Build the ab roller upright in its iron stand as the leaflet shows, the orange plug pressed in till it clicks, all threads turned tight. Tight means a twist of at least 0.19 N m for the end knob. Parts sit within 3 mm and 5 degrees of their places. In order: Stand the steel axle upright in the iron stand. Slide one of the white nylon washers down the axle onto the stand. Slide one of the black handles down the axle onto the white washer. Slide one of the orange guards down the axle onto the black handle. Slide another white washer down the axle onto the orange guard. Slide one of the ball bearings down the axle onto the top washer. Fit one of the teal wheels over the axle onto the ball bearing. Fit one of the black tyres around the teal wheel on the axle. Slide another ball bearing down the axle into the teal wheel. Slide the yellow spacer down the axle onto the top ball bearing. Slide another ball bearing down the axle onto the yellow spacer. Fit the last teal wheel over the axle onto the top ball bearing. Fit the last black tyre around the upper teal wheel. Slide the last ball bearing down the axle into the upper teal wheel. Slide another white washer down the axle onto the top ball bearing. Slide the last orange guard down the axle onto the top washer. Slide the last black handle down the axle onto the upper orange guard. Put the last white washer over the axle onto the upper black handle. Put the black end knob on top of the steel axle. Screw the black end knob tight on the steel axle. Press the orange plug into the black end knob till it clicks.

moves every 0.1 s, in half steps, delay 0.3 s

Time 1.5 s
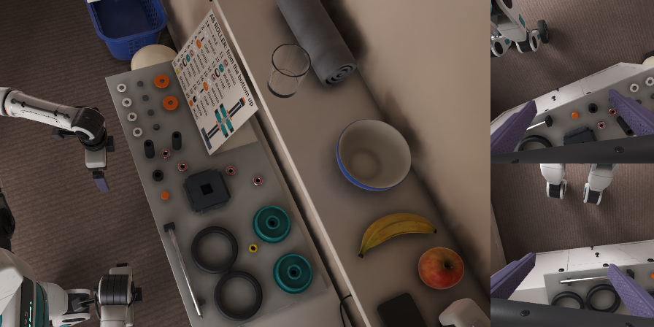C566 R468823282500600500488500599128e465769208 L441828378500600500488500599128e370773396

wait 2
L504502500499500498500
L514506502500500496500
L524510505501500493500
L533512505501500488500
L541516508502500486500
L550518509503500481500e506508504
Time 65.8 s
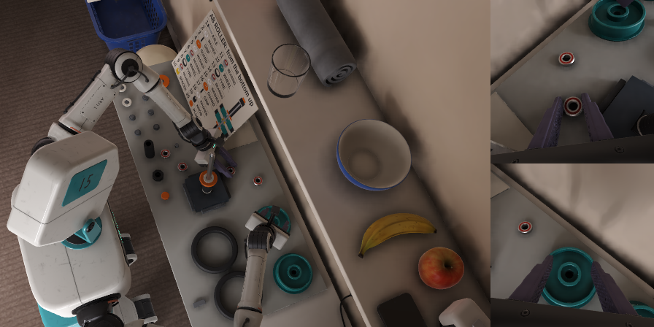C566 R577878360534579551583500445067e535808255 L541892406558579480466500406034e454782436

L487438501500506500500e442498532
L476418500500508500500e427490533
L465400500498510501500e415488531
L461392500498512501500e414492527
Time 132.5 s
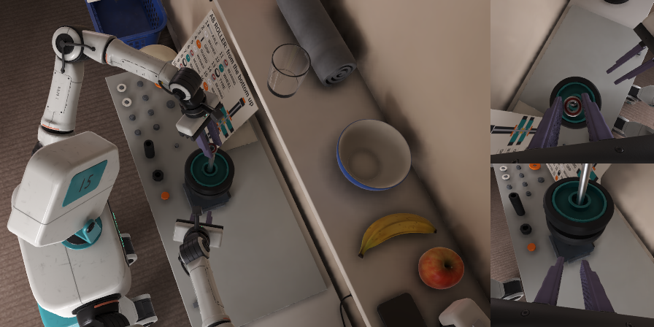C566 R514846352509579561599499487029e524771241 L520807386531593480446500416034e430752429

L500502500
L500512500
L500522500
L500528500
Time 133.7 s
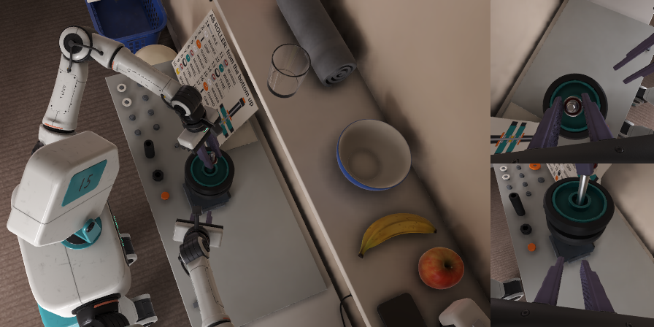C566 R514846352509579561599500487029e524771241 L520829386532593480446500416034e432757433

L500528500
L500516500
hold
hold
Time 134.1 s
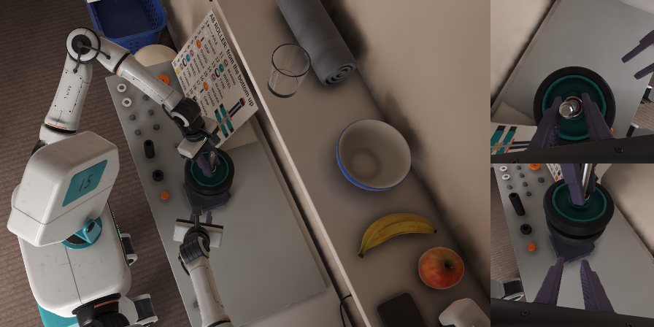C566 R514846352509579561599500487029e524771241 L520840386532593480446500416034e434760434

hold
L500502500501500502513
hold
hold
hold
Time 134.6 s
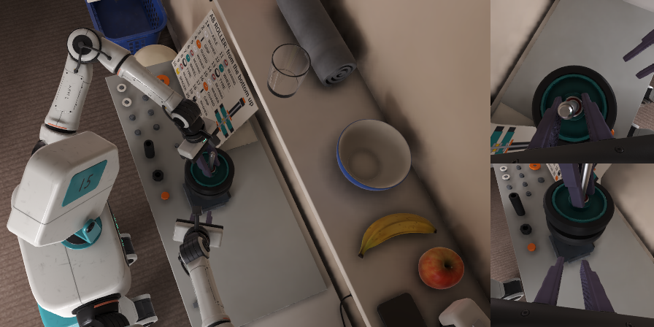C566 R514846352509579561599500487029e524771241 L520840386532593480446500416034e435760434

hold
hold
L492490506
L480476513
L468458521499500498500
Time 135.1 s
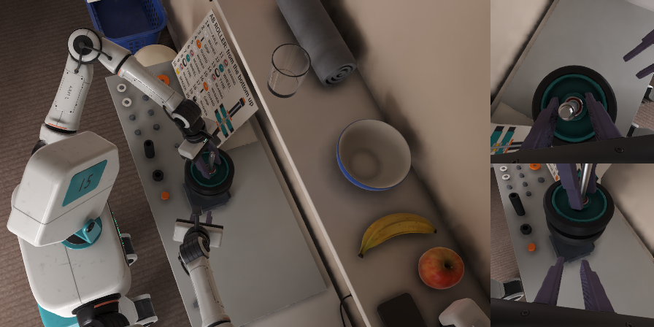C566 R514846352509579561599500487029e524771241 L520840386531593480446500416047e435760434

L455452531499502498505
L446470546497502499500
L439496560497502499500e420550542
L438522571498504496500
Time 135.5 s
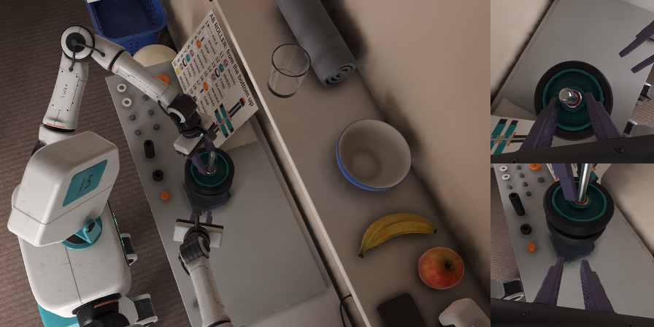C566 R514846352509579561599500487029e524771241 L515834389532593480446500416047e425760437

L437540574498506495500
L437546574496506495500
L437548574496506495500
L437548574496506495500
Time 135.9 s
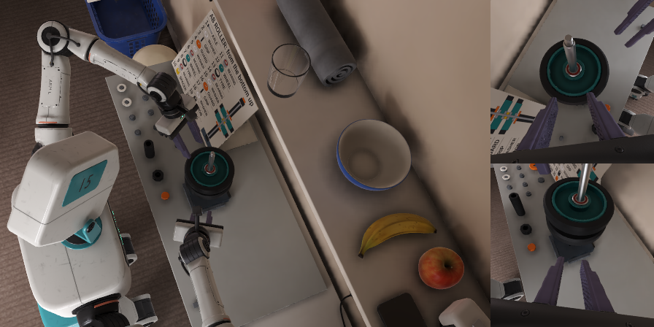C566 R514846352509579561599500487029e524771241 L499836405535591477444500417052e405775446

L437548576496504495500
L437548576498504496500
L437548576498506496500e449616470
L436546577497506497500e458594464
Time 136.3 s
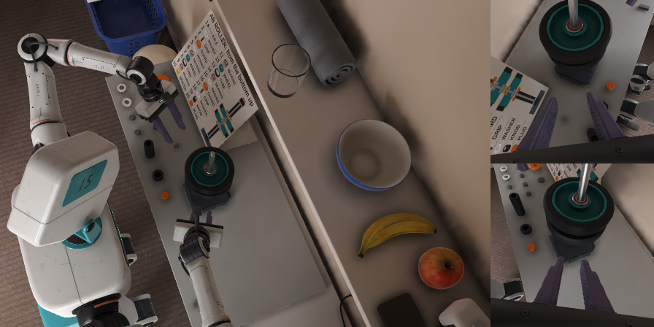C566 R514846352509579561599500487029e524771241 L487845419538588472440500420052e387804448

L433548576497504497500e465580461
L436548577497504497500e469560464
L436548577497506497500
L434548578497506497500
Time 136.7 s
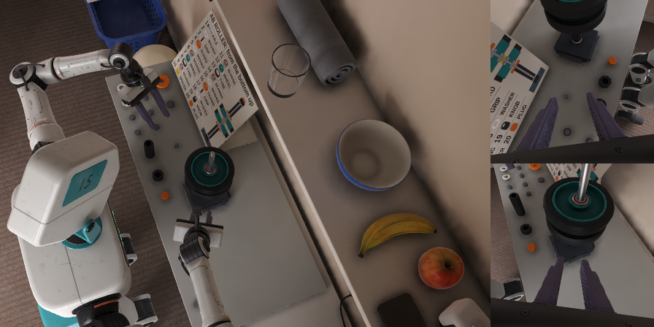C566 R514846352509579561599500487029e524771241 L472856437541585467437500422052e377828440

L434546578497504497500
L436546577497504497500
L437548574497506497500
L441552570498504496500
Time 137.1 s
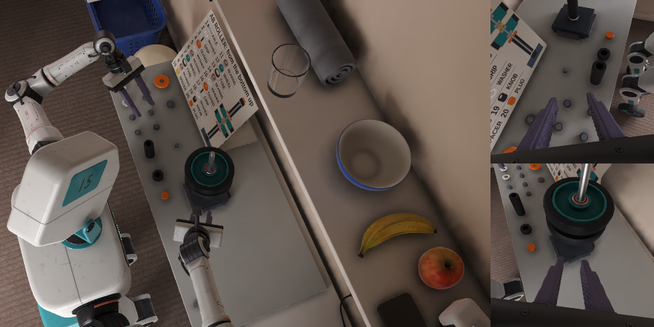C566 R514846352509579561599500487029e524771241 L459865451543582462434500425052e373836434

L452554559498504496500
L470548535
L488536516
L498520505
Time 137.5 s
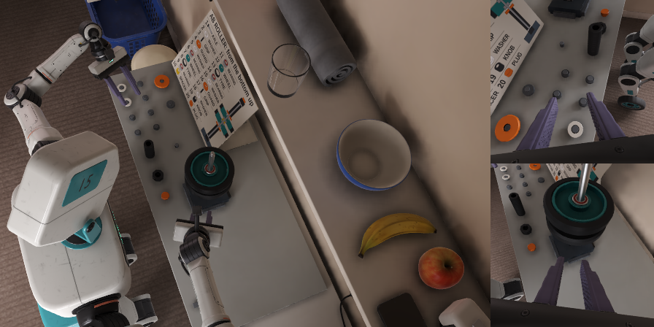C566 R514846352509579561599500487029e524771241 L446876466545579458431500427052e374836434

hold
L499500503
hold
hold
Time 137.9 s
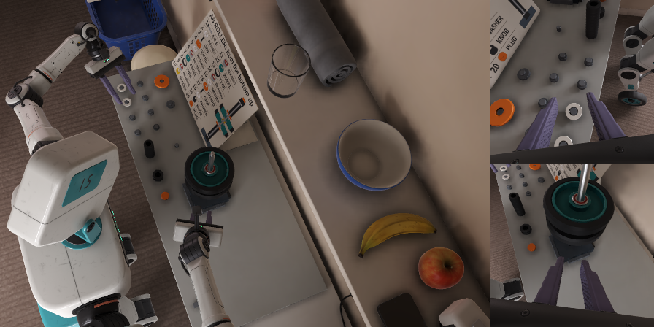C566 R514846352509579561599500487029e524771241 L444882469545579457431500428052e374837434

L500508500
L501520502
L501532502
L500538500
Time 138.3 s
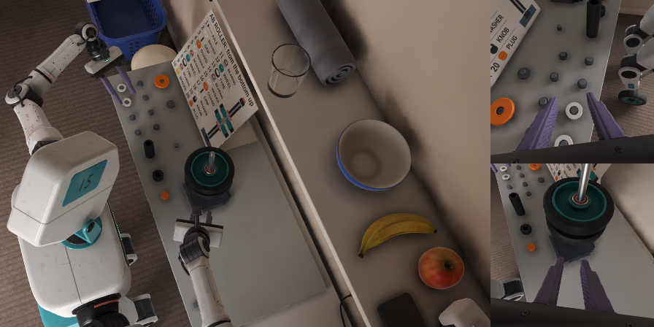C566 R514846352509579561599500487029e524771241 L444882469544579458431500428052e374837434

L500532500
L498520501500500500460
L500510500500500500460
L500504500500500500460
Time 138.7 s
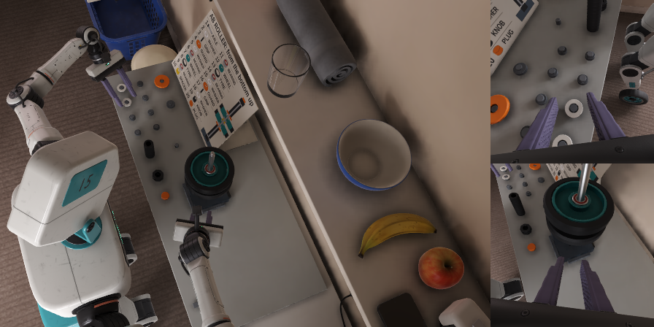C566 R514846352509579561599500487029e524771241 L444890469544579457431500428052e375838434

hold
L500500500500500500467
hold
hold
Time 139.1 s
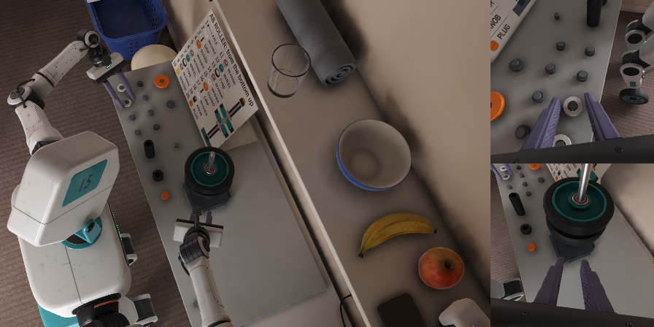C566 R514846352509579561599500487029e524771241 L443892469544579457431500428033e375839434

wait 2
L500482500
L502462499
L513444485500498500500
L526434469
L543430450500498500500
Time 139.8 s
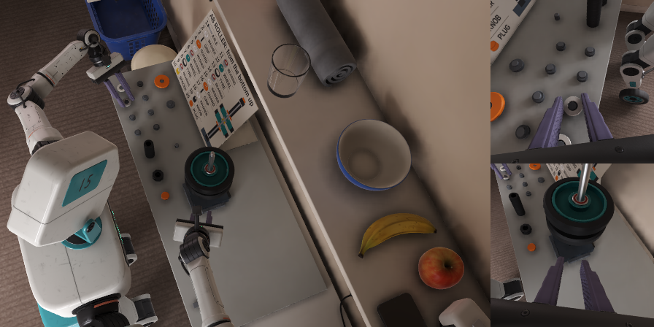C566 R514846352509579561599500487029e524771241 L444889469545579457431500428033e374838434

L557430435500496500500
L562430429499494498500
L564430428497494499500
L564430428497496499500
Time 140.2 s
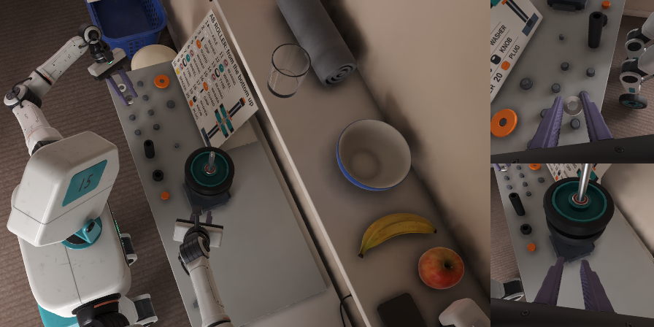C566 R514846352509579561599500487029e524771241 L453873459545580459433500426033e373837433

L564430428497496499500
L565430430498496496500
L565428430498496496500
L564428428497494499500
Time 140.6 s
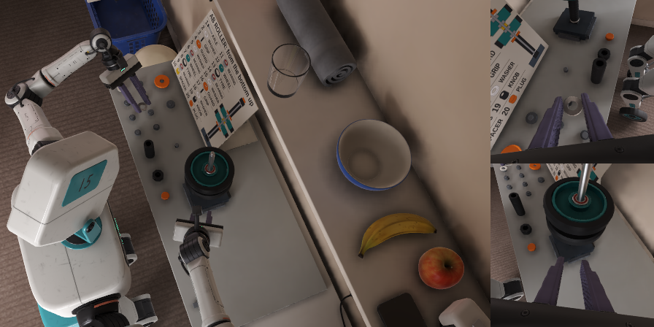C566 R514846352509579561599500487029e524771241 L465859445546580461435500424033e375834436

L566428427497494499500
L566430427499496498500
L565430430499496498500
L565428430498494496500
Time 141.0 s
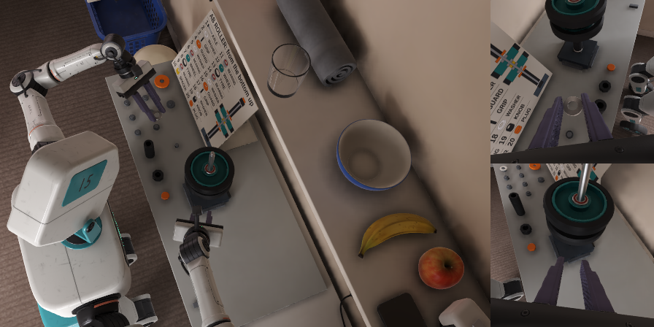C566 R514846352509579561599499486029e524771241 L479844430547580463438500421033e381821444

L565426430498494496500e544376506
L565428430498494496500e550378495
L567428429498494496500e559384485
L568426431498494496500e564394476
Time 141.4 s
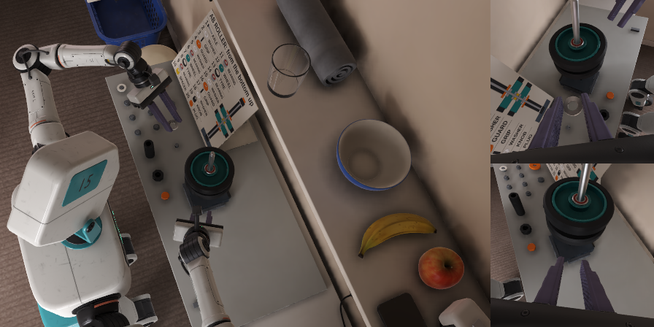C566 R514846352509579561599499486029e524771241 L494827412549580465442500419033e390794448

L567430429499496498500
L565440434499496498500
L561456440498496496500
L549482458
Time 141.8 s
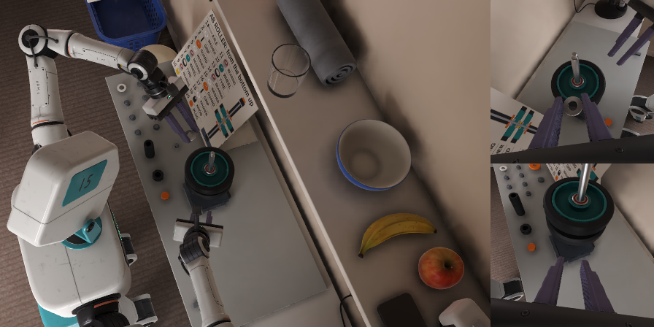C566 R514846352509579561599499486029e524770241 L507813398550580466444500417033e404769443

L535506476
L519508489
L506502499
hold
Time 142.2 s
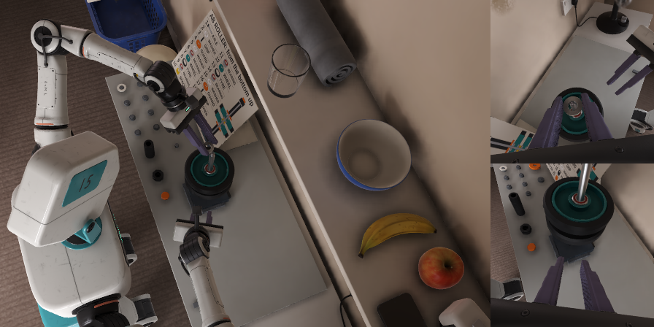C566 R514846352509579561599499486029e524770241 L518807386551579467446500416033e415759437

hold
L500510500
L500522500
L500530500
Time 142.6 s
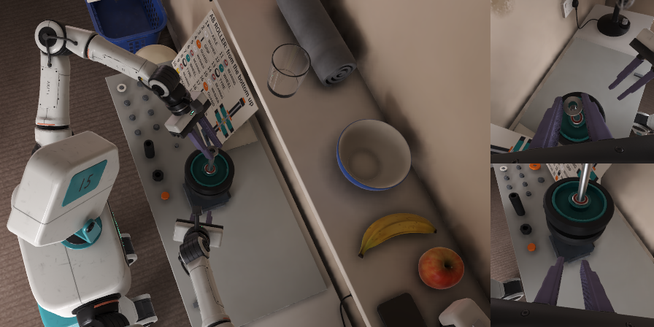C566 R514846352509579561599500487029e524770241 L520808386552579467446500416033e415759437

L500532500
L500538500
L500550500e507514510
L500572500e512520512
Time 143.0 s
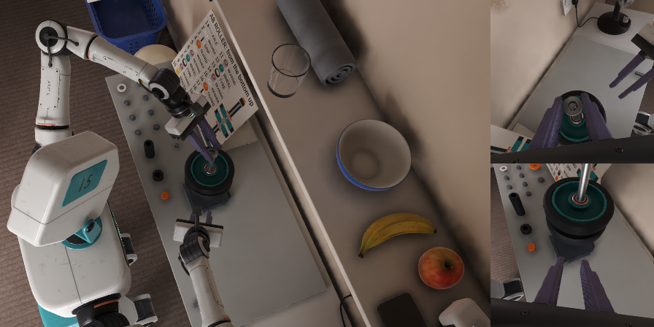C566 R514846352509579561599500487029e524771241 L520813386552579467446500416033e416760438

L500588500e515518509
L498580501e514514507
L498560501e513510505
L500542500e512506501
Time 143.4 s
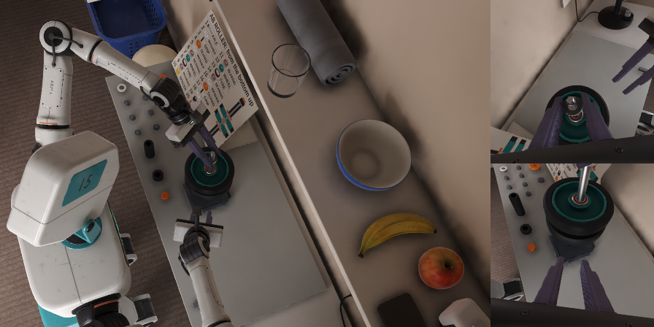C566 R514846352509579561599500487029e524771241 L520826386552579467446500416033e418763440

L500528500501498502513
L500514500
L500504500500500500500
L498502501
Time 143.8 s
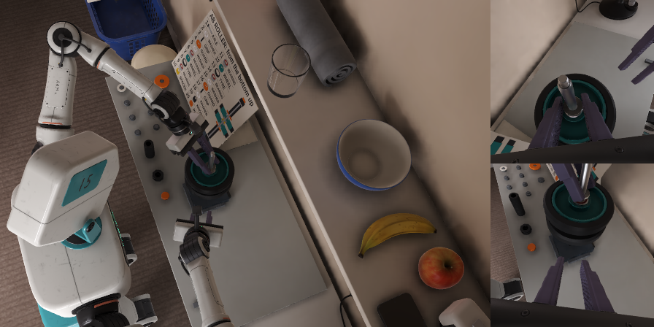C566 R514846352509579561599500487029e524771241 L520838386552579467446500416033e420765441

hold
hold
hold
L492488506
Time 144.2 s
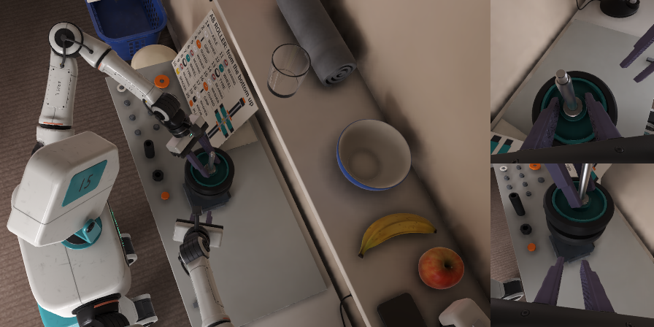C566 R514846352509579561599500487029e524771241 L520839386552579467447500416046e420765441

L482474513
L466458522
L456452535500500500530
L455470555500498500500
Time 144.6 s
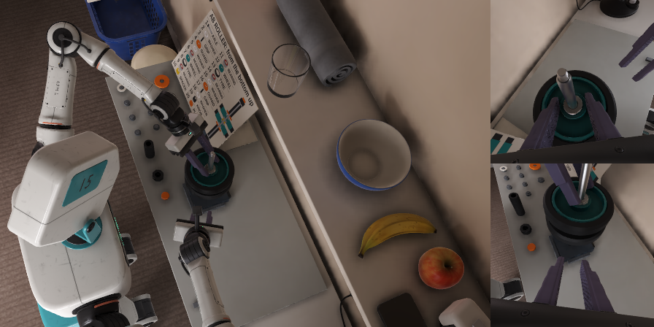C566 R514846352509579561599500487029e524771241 L518837387552579467447500415046e417766442

L458500573
L463526589501496502500
L466540596501494502500
L468546600501492502500
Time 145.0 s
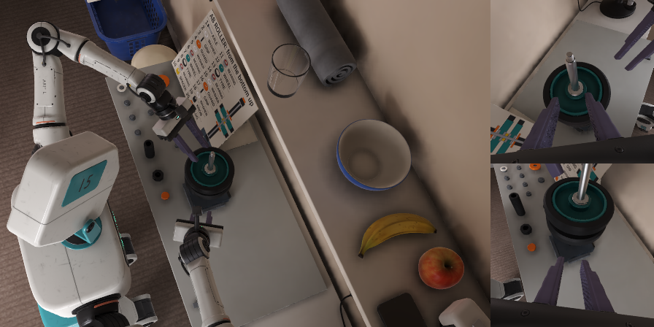C566 R514846352509579561599500487029e524771241 L507831401553578468448500415071e402775446

L466548601501492502500
L466548601501494502500
L466548601501494502500
L466550601501492502500e475580489
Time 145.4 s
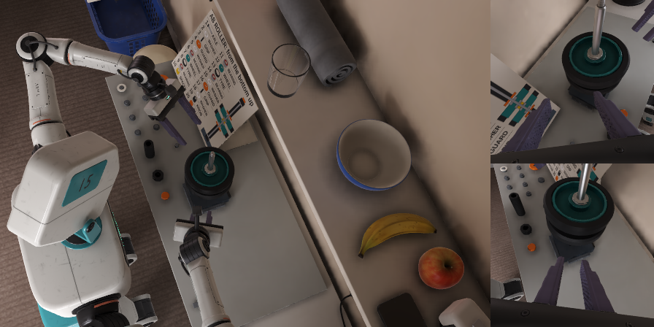C566 R514846352509579561599500487029e524771241 L501840419554578470452500413076e390796449

L466550601503492501500e476558486
L466550601503494501500e484544488
L466548601501494502500
L467546602501492502500
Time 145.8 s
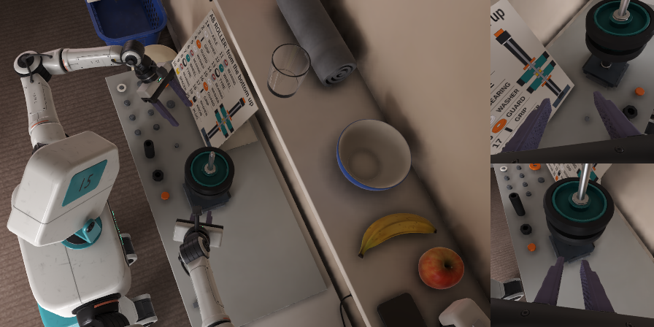C566 R514846352509579561599500487029e524771241 L493850441556578472456500410076e384814446

L466548601503492503500
L466548601503492501500
L466548601501494502500
L467548598501494502500
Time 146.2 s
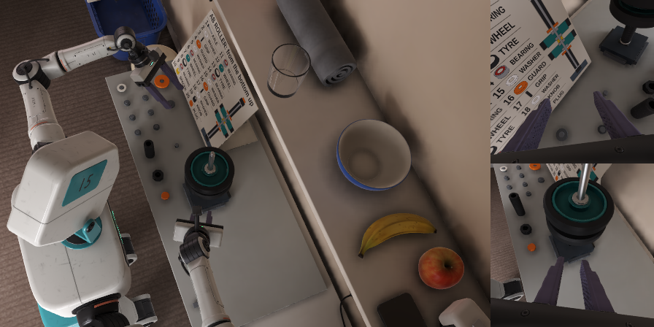C566 R514846352509579561599500487029e524770241 L486860462557578475460500409076e382820445

L471546592503494501500e521432517
L475540572503494501500e534394518
L480532559503494501500e547396516
L485530550e556436512
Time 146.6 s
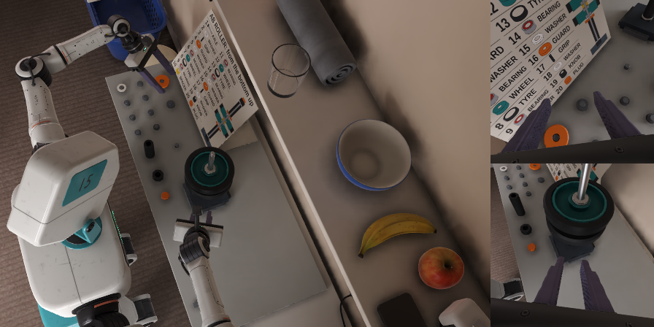C566 R514846352509579561599500486029e524770241 L478870483557578476463499407076e385812447

L491534535500496500500e548472509
L497536519
L499528507
L501514502
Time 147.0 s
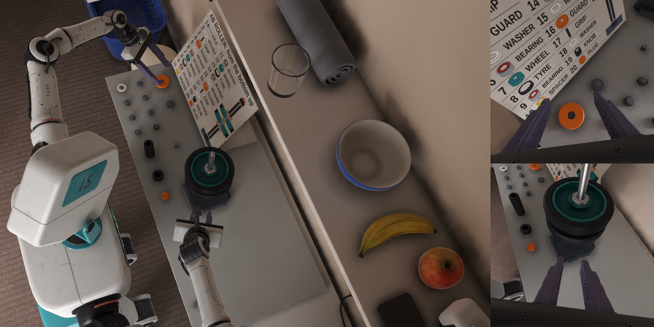C566 R514846352509579561599499487029e524770241 L474878494558579479466499406076e396797450

hold
L500500500
hold
hold
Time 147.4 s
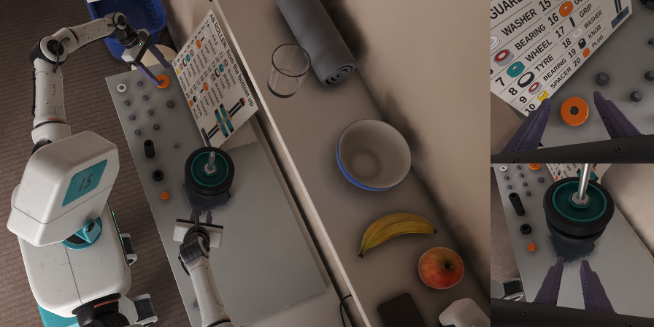C566 R514846352509579561599500487029e524770241 L475881495558579479467500406076e399797451

L500510500
L500522500
L500534500
L500542500
L500534500502500499500
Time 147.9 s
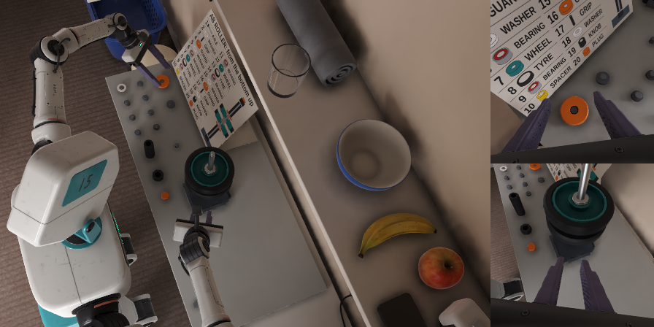C566 R514846352509579561599500487029e524770241 L475883495558579479467500406076e400798451

L500522500502500499460
L500510500500500500460
L500504500500500500460e513492501
Le507494501
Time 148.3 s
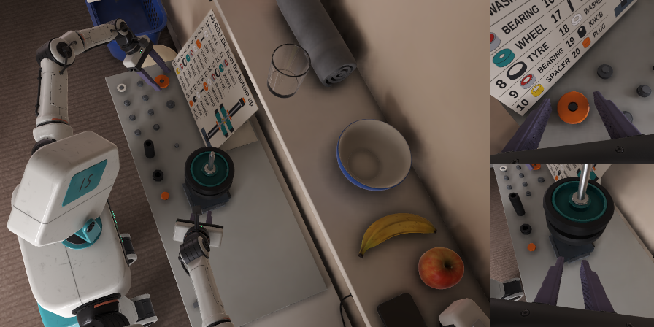C566 R514846352509579561599500487029e524770241 L474891494558579479466500406076e403800452

L500500500500500500460
L498502501500500500460
L500500500500500500490
L500500500500500500490
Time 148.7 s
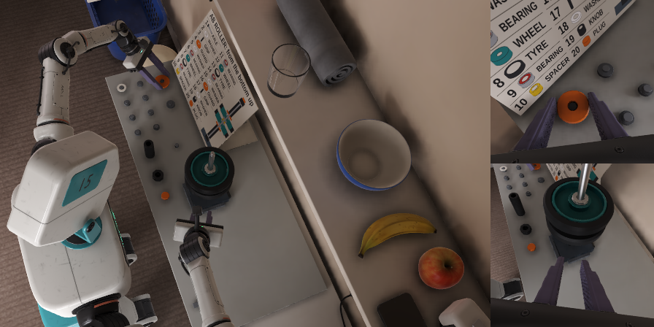C566 R514846352509579561599500487029e524770241 L474891494558579479466500406056e404799452

L500500500500500500490
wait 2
L500484500
L501466497
L504448485e460484494
L509440472498502501500e440502489
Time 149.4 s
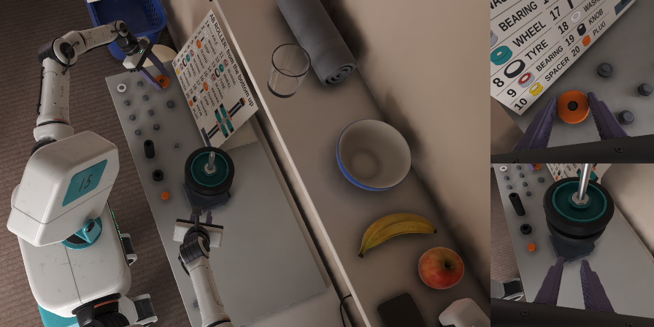C566 R514846352509579561599500487029e524770241 L474890494558579479466500406056e404799452

L514444459498504501500e433530486
L517456451498504501500
L522462446500504500500e450584485
L525454438500504500500
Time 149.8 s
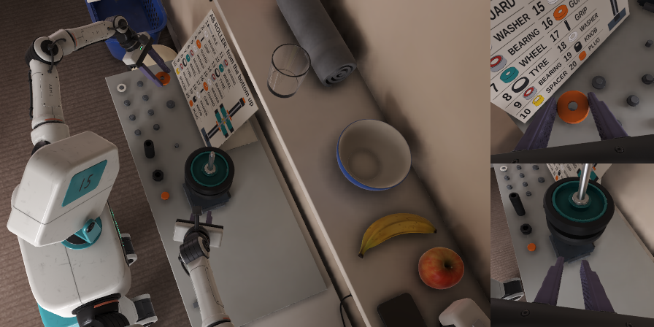C566 R513846352509579561599500487029e524770241 L476878489558579479465500406056e392800449

L526444430500504500500
L530436419500506500500
L532436414500506500500
L533436413500506500500
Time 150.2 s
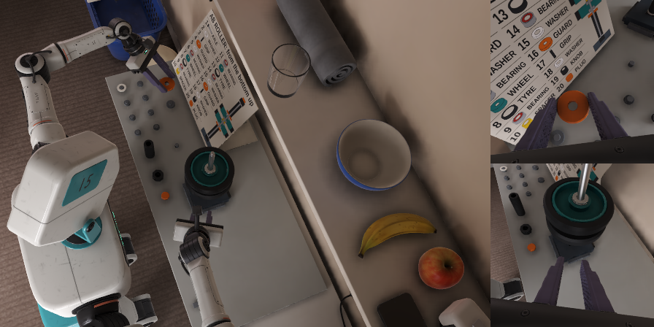C566 R514846352509579561599500487029e524770241 L483866473557579477462500407056e383815446

L533434413499506498500
L533434411497506499500
L533436411497506499500
L533436413500506500500
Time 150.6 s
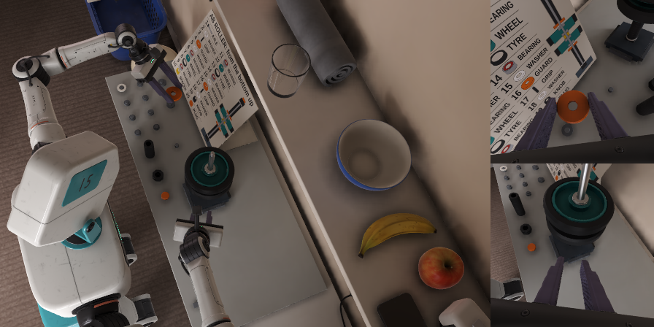C566 R514846352509579561599500487029e524770241 L489854456556579476459501409056e383815446

L532436414500506500500
L532436414497506499500
L533436413497506499500
L534434415499506498500e534420498
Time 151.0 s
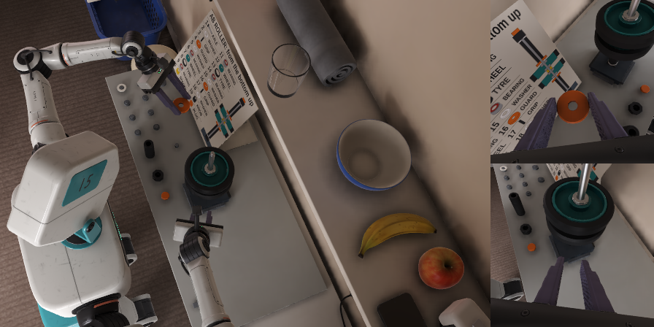C566 R514846352509579561599500487029e524770241 L498838435554580473455500411056e387803448

L534434415499506498500e539424494
L533436413497506499500
L533434413499506498500
L533434413499506498500
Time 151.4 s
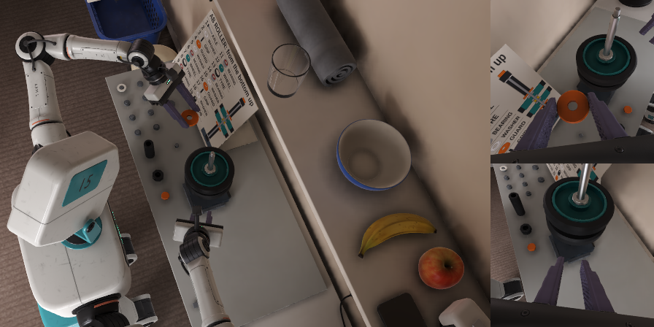C566 R514846352509579561599499487029e524770241 L504825418553580471452500412056e395785448

L533434413499506498500
L534444419497506499500
L536460427
L533482446499502498500
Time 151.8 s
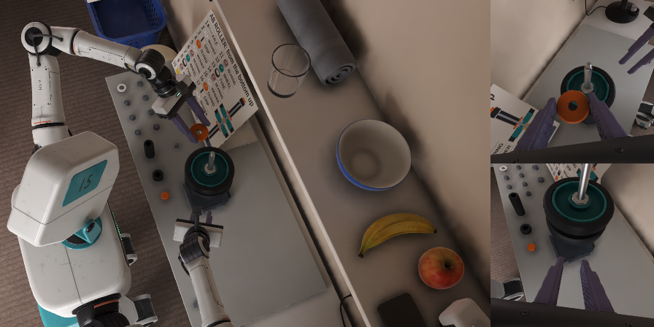C566 R514846352509579561599499486029e524770241 L512811399552579469448500414056e405767442

L529504467499502498500
L519510485
hold
hold
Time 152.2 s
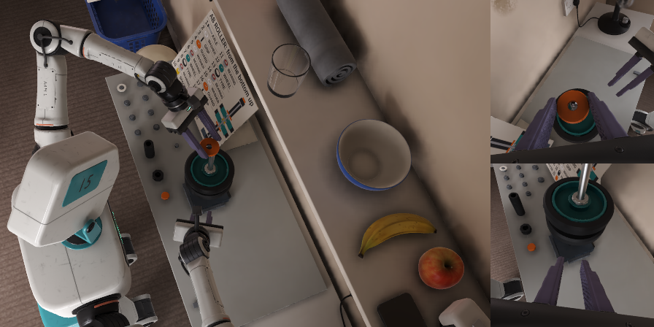C566 R514846352509579561599499486029e524770241 L519807386552579467447500415056e414758436

hold
hold
L501512502
L500524500
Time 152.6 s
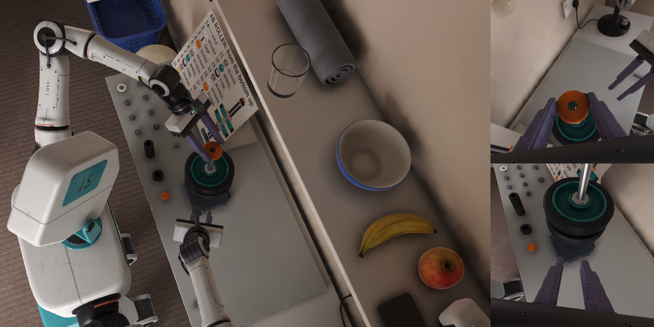C566 R514846352509579561599500487029e524770241 L520807386552579467446500416056e415757436

L500530500e504512509
L500530500
L500538500
L500548500
